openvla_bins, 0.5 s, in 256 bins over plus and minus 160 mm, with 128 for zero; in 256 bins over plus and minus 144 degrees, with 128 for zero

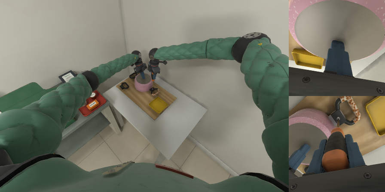R 74 -162 991, 0 59 81, 40 74 -54, 29. L -7 -172 1108, 30 78 55, 71 -57 42, 0. Base. Head 5 54. Camera 1661, 0 -59 -81

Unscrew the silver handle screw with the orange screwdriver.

131 128 128 128 155 165 0 128 128 128 128 128 128 0 128 128 128 128 128
